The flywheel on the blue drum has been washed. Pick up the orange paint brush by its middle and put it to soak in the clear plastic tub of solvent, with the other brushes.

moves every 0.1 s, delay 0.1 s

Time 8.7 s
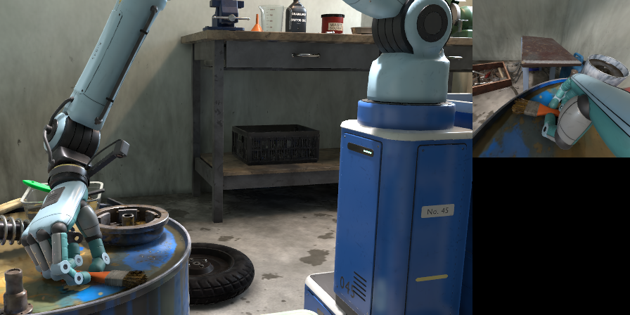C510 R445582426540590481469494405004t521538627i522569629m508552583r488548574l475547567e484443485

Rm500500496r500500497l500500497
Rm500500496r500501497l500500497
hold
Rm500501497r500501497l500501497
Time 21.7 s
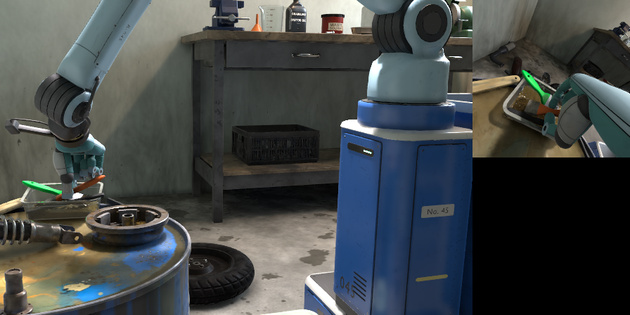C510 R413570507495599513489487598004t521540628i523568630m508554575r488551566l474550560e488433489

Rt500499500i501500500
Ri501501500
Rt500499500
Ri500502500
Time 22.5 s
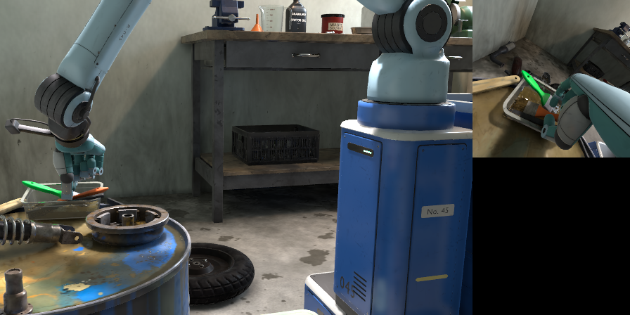C510 R413570507495599513489487598011t521535628i522575630m508552580r488550570l474548563e488433489

R501499500t500501500m500499506l501500504
R501495499m500499505r500500502l500500504
R501489499r500500502
R501481498m500500502r500500502l500500502
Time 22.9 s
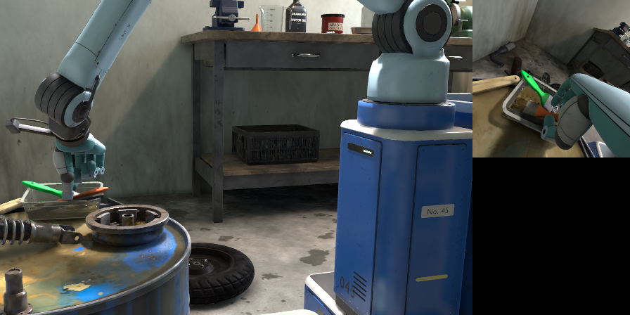C510 R414570507495599513489487598012t521535628i521577629m508552587r488549575l474547569e489432489

R503473497r500500502l501500502
R508465497500500503500
R513458497500500506500r500499502
R520455499499500511500
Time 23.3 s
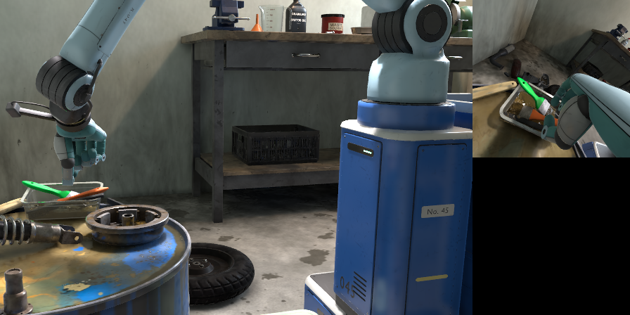C510 R415561506494599513489486598012t521535628i521577629m508552588r488549578l475547571e491426489

R525455501499500516500
R531458503499500518500
R535464504498500519500
R535470505498500517500
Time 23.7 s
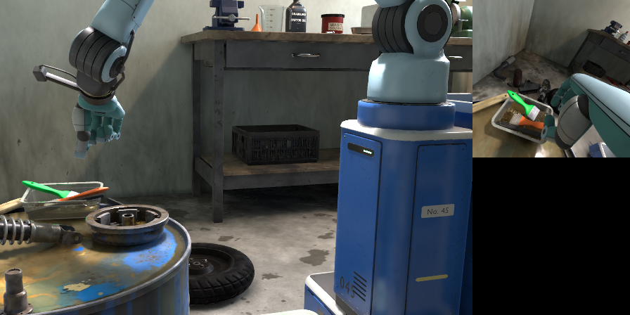C510 R422547506477597512491486599012t521535628i521577629m508552588r488548579l475547571e502412490

R533477506499500515500
R527483505499500511500
R521488504499500509500
R514492503
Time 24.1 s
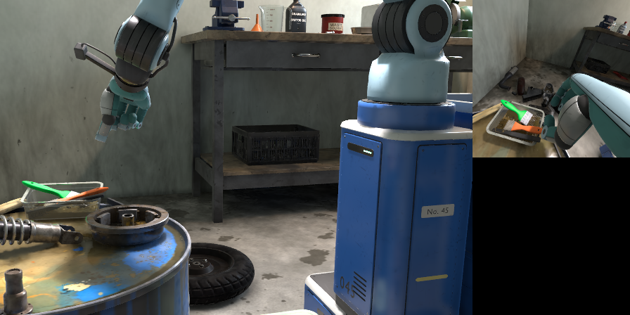C510 R431539508462592510493486599012t521535628i521577629m508552588r488548579l475547571e514402492

hold
hold
hold
hold
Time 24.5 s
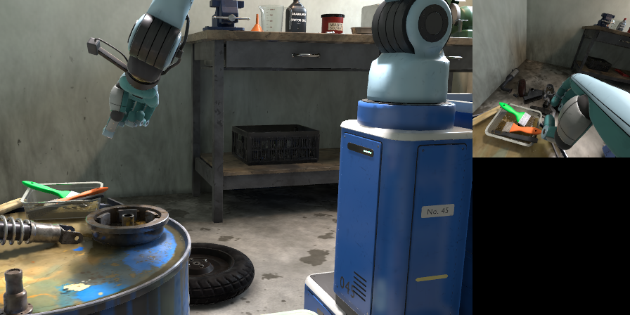C510 R434538508458590510494486599012t521535628i521577629m508552588r488548579l475547571e517400493

hold
hold
hold
hold
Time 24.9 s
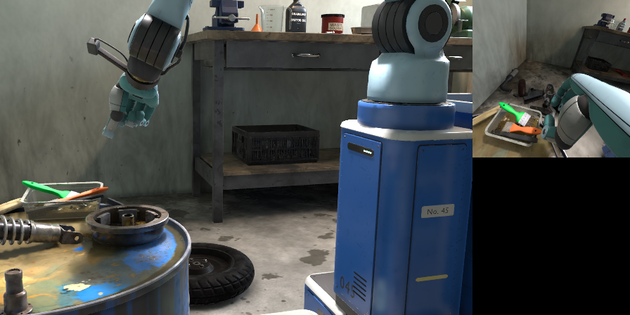C510 R434538508459590510494486599012t521535628i521577629m508552588r488548579l475547571e517400493

hold
hold
hold
hold
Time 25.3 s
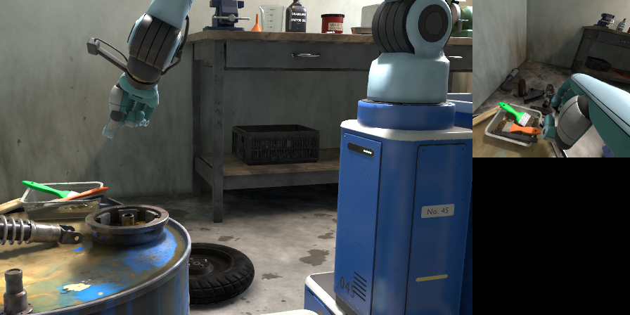C510 R434538508459591510494486599012t521535628i521577629m508552588r488548579l475547571e517400493

hold
hold
hold
hold
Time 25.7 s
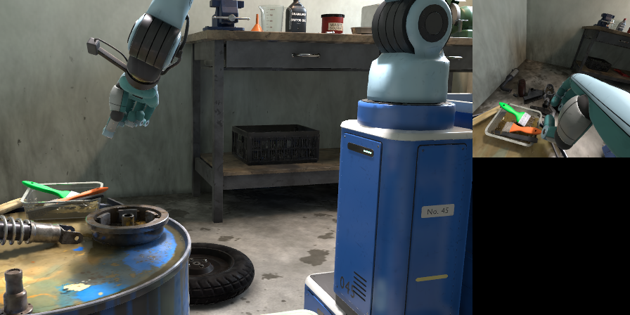C510 R434538508459591510494486599012t521535628i521577629m508552588r488548579l475547571e517400493

hold
hold
hold
hold
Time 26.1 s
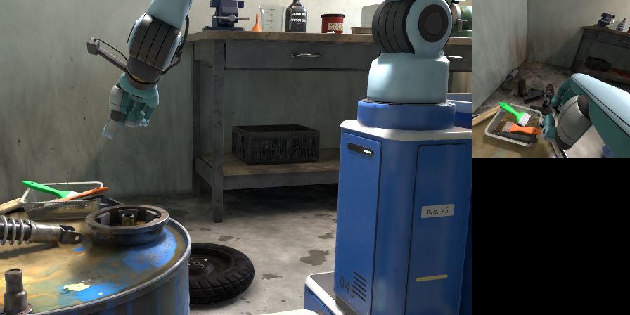C510 R434538508459591510494486599012t521535628i521577629m508552588r488548579l475547571e517400493

hold
hold
hold
hold
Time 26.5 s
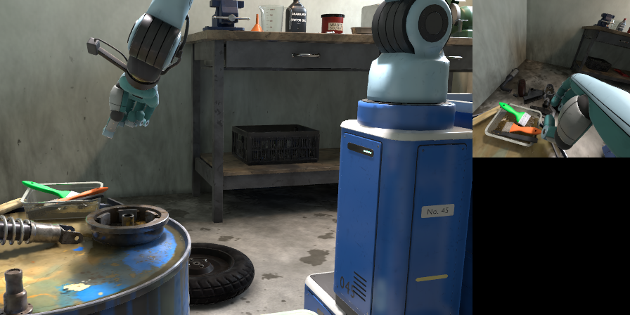C510 R434538508459591510494486599012t521535628i521577629m508552588r488548579l475547571e517400493

hold
hold
hold
hold
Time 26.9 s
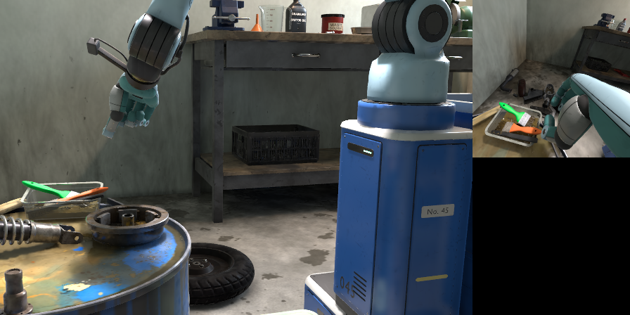C510 R434538508459591510494486599012t521535628i521577629m508552588r488548579l475547571e517400493

hold
hold
hold
hold
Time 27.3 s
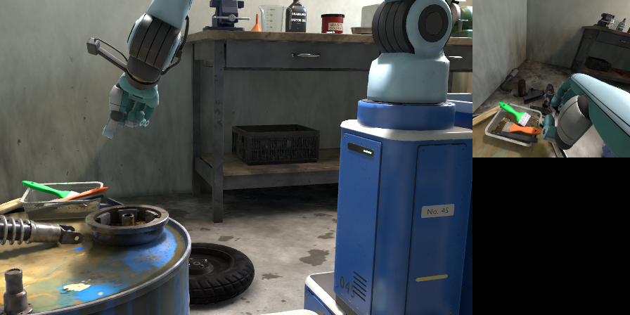C510 R434538508459591510494486599012t521535628i521577629m508552588r488548579l475547571e517400493

hold
hold
hold
hold
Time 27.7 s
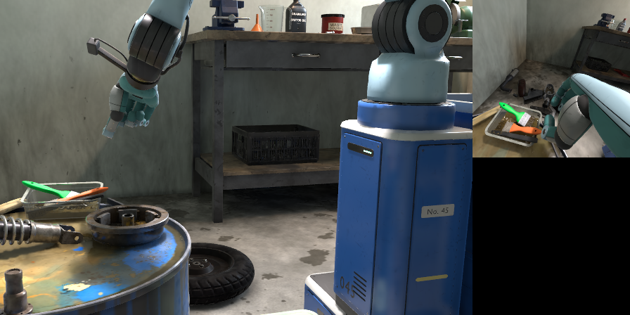C510 R434538508459591510494486599012t521535628i521577629m508552588r488548579l475547571e517400493

hold
hold
hold
hold
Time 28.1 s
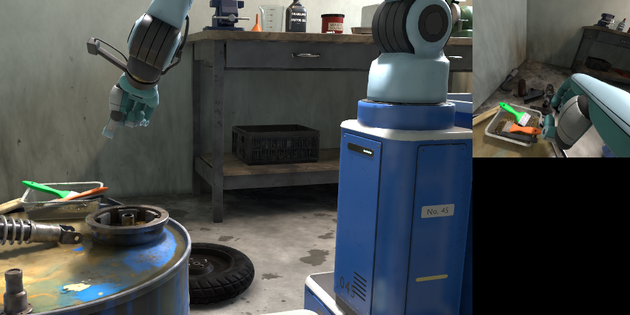C510 R434538508459591510494486599012t521535628i521577629m508552588r488548579l475547571e517400493

hold
hold
hold
hold
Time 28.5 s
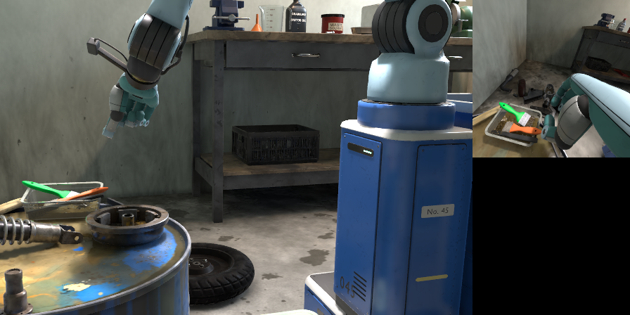C510 R434538508459591510494486599012t521535628i521577629m508552588r488548579l475547571e517400493

hold
hold
hold
hold
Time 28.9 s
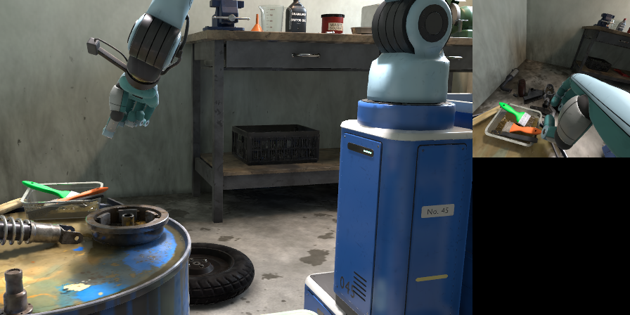C510 R434538508459591510494486599012t521535628i521577629m508552588r488548579l475547571e517400493

hold
hold
hold
hold
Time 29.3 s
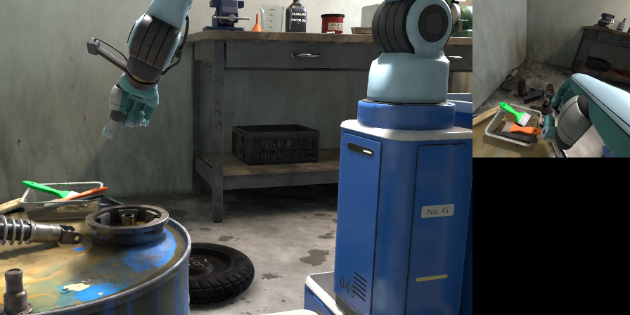C510 R434538508459591510494486599012t521535628i521577629m508552588r488548579l475547571e517400493

hold
hold
hold
hold
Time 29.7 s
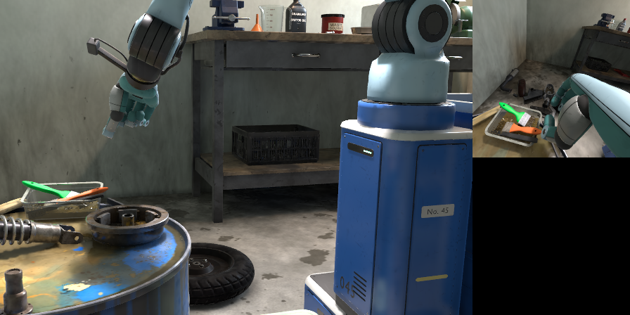C510 R434538508459591510494486599012t521535628i521577629m508552588r488548579l475547571e517400493

hold
hold
hold
hold
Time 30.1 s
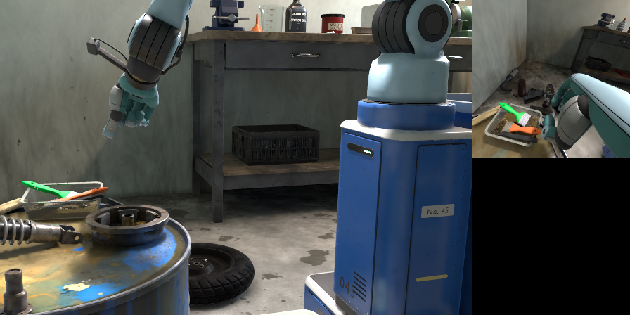C510 R434538508459591510494486599012t521535628i521577629m508552588r488548579l475547571e517400493

hold
hold
hold
hold
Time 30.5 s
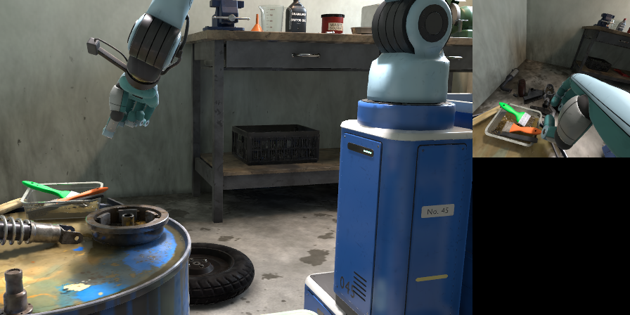C510 R434538508459591510494486599012t521535628i521577629m508552588r488548579l475547571e517400493

hold
hold
hold
hold
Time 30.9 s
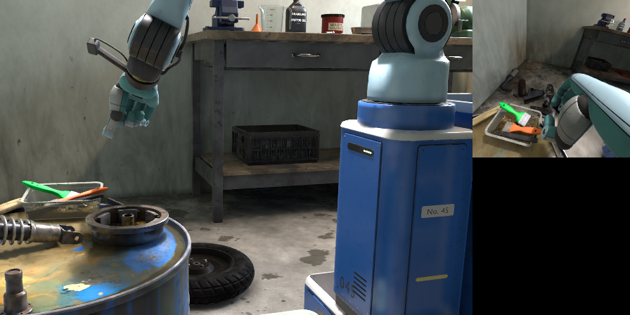C510 R434538508459591510494486599012t521535628i521577629m508552588r488548579l475547571e517400493

hold
hold
hold
hold
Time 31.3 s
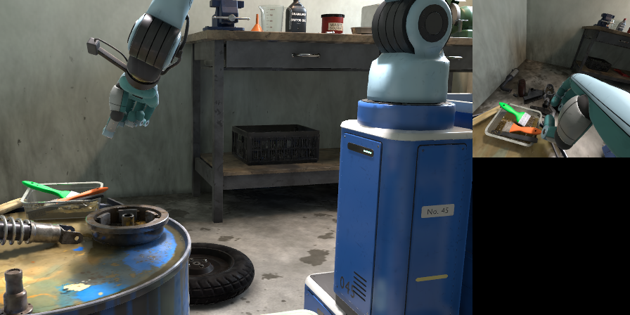C510 R434538508459591510494486599012t521535628i521577629m508552588r488548579l475547571e517400493

hold
hold
hold
hold
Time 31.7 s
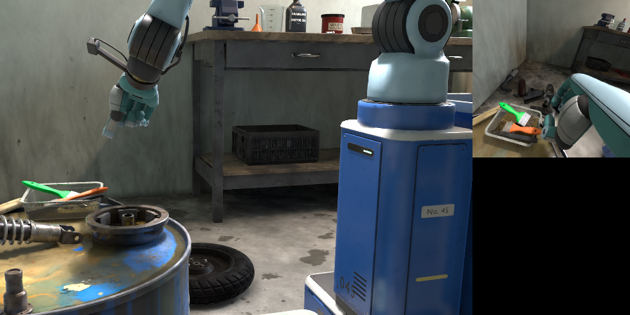C510 R434538508459591510494486599012t521535628i521577629m508552588r488548579l475547571e517400493

hold
hold
hold
hold
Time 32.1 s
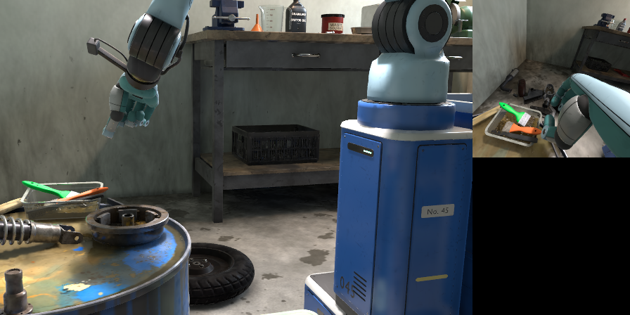C510 R434538508459591510494486599012t521535628i521577629m508552588r488548579l475547571e517400493

hold
hold
hold
hold
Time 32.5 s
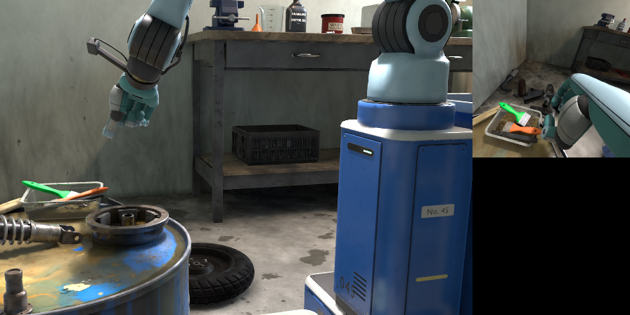C510 R434538508459591510494486599012t521535628i521577629m508552588r488548579l475547571e517400493

hold
hold
hold
hold
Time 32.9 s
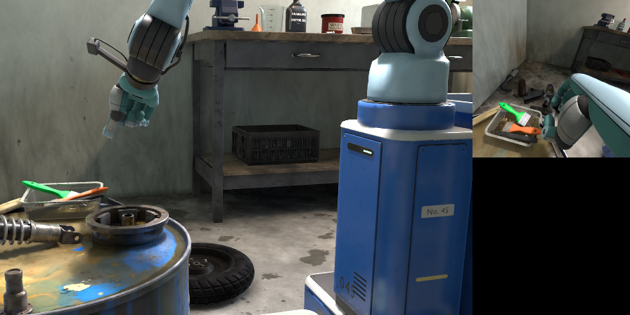C510 R434538508459591510494486599012t521535628i521577629m508552588r488548579l475547571e517400493

hold
hold
hold
hold
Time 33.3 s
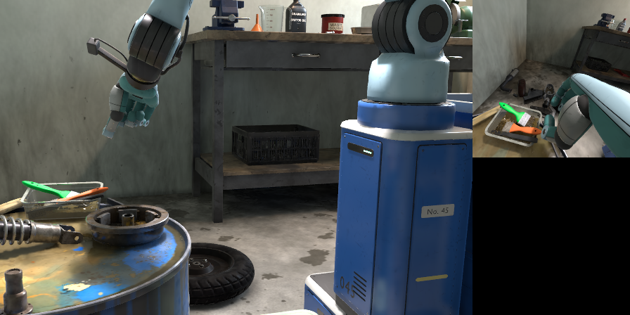C510 R434538508459591510494486599012t521535628i521577629m508552588r488548579l475547571e517400493

hold
hold
hold
hold
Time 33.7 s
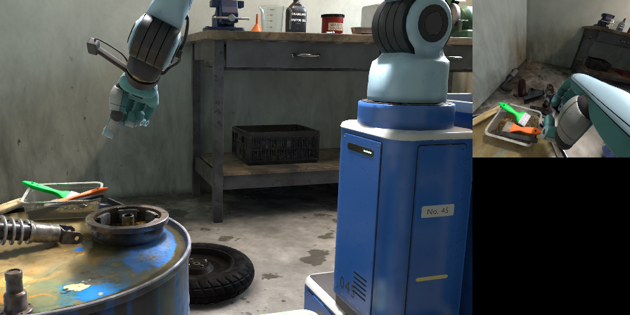C510 R434538508459591510494486599012t521535628i521577629m508552588r488548579l475547571e517400493

hold
hold
hold
hold
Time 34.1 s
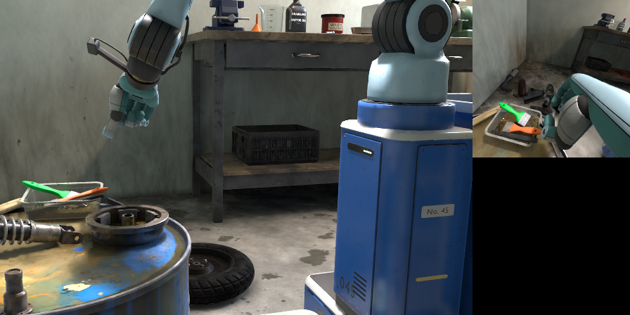C510 R434538508459591510494486599012t521535628i521577629m508552588r488548579l475547571e517400493

done
